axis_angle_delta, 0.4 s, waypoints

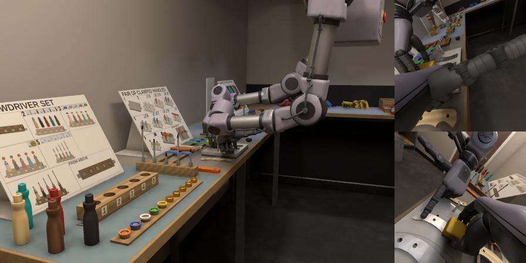R 497 -4 895, 0 1 -100, -13 99 1, 33, tips 12 21 124, 22 69 125, 5 70 124, -12 43 56, -28 40 51. L 371 68 856, -27 -5 -96, -50 86 9, 78, tips 122 -1 32, 31 -148 91, 5 -40 64, -11 -38 59, -27 -36 55. Base. Camera -133 1267 1196, 49 -86 -18, -87 -49 0

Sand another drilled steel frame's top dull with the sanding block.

right position: -0.6 -0.2 -0.7; rotation: -0.84 0.55 0.04 0.5; gripper: 1.9; thumb: 0.7 4.0 -1.5; index: -0.2 -2.0 -0.6; middle: 0.0 -1.9 -0.7; ring: 0.0 0.0 0.0; little: 0.0 0.0 0.0
left position: -0.4 0.3 -0.6; rotation: 0.88 0.46 -0.13 2.7; gripper: 6.3; thumb: 0.0 0.0 0.0; index: -0.1 1.1 1.3; middle: 0.0 0.0 0.0; ring: 0.0 0.1 0.0; little: 0.0 0.1 0.1
base: 0.0 0.0 0.0
